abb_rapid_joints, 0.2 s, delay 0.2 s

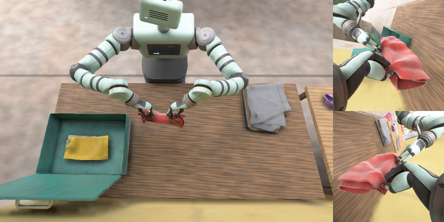R joints 96 61 -51 102 121 -79 -11, 542 -75 312, 42 0 -91, 0 100 0, 5, tips 15 33 104, 20 50 105, 4 50 105. L joints 88 52 -37 101 117 -92 -4, 543 69 312, 42 0 -91, 0 100 0, 5, tips 11 -40 102, 18 -54 105, 4 -61 105. Torso joints 183. Base. Camera 803 31 1135, -33 -1 -94, -1 100 -1
T_ROB_R: MoveAbsJ [95.6,60.9,-50.9,102.0,120.7,-78.6,-10.7], vmax, fine, tool0;
T_ROB_R: g_MoveTo 4.6;
T_ROB_R: Set_thumb [14.7,32.9,103.7];
T_ROB_R: Set_index [19.6,50.5,105.1];
T_ROB_R: Set_middle [3.9,49.7,105.0];
T_ROB_L: MoveAbsJ [88.1,51.9,-37.2,100.8,117.1,-92.4,-3.8], vmax, fine, tool0;
T_ROB_L: g_MoveTo 5.1;
T_ROB_L: Set_thumb [11.0,-39.8,101.8];
T_ROB_L: Set_index [17.9,-54.3,104.8];
T_ROB_L: Set_middle [4.0,-60.7,104.9];
Set_torso [182.6];
Set_base [0.0,0.0,0.0];

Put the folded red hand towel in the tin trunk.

T_ROB_R: MoveAbsJ [95.6,60.8,-50.9,101.9,120.7,-78.7,-10.8], vmax, fine, tool0;
T_ROB_R: g_MoveTo 0.0;
T_ROB_R: Set_thumb [17.4,63.5,86.5];
T_ROB_R: Set_index [16.2,29.3,95.0];
T_ROB_R: Set_middle [4.2,38.5,99.5];
T_ROB_L: MoveAbsJ [88.1,51.9,-37.3,100.8,117.1,-92.5,-3.9], vmax, fine, tool0;
T_ROB_L: g_MoveTo 0.0;
T_ROB_L: Set_thumb [16.9,-63.6,87.1];
T_ROB_L: Set_index [16.7,-34.0,96.5];
T_ROB_L: Set_middle [4.1,-49.6,101.0];
Set_base [6.4,-112.9,0.0];
